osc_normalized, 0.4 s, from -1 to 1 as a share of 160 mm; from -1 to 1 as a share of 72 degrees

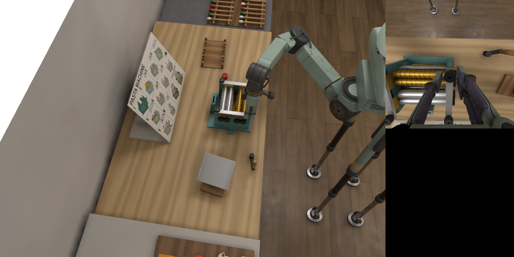R 634 83 146, 0 0 -100, -3 100 0, 31. Base. Camera 704 968 1387, 11 -52 -85, -99 -17 -2

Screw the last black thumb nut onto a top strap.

[0.004, 0.001, 0.000, -0.003, 0.000, 0.611, 0.99, 0.000, 0.000, 0.000]
